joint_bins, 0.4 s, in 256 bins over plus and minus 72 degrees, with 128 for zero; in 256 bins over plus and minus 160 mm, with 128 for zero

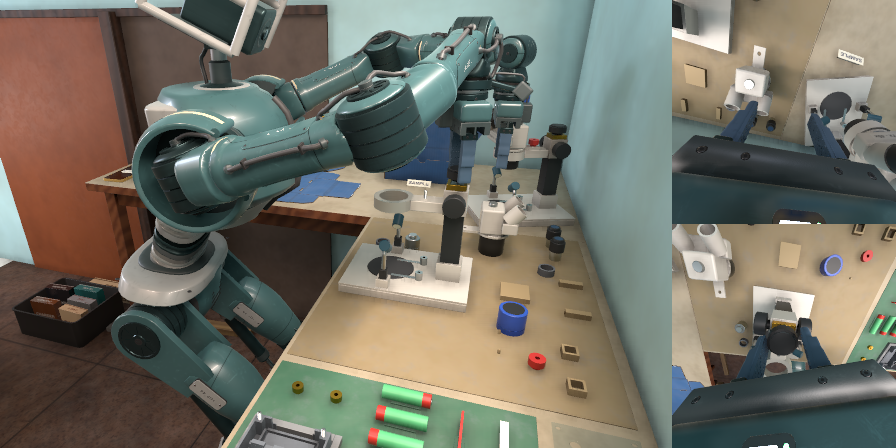R joints 110 24 -85 88 108 -104 -122, 456 -81 226, 0 -1 -100, 15 -99 1, 45. L joints 116 16 -113 58 119 -91 28, 574 130 192, 0 0 -100, 16 99 0, 71. Torso joints 263. Base. Camera 325 -852 472, -9 91 -41, 100 10 -1

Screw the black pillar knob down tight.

130 129 126 128 130 130 70 12 128 128 128 128 128 128 128 164 128 128 128 128
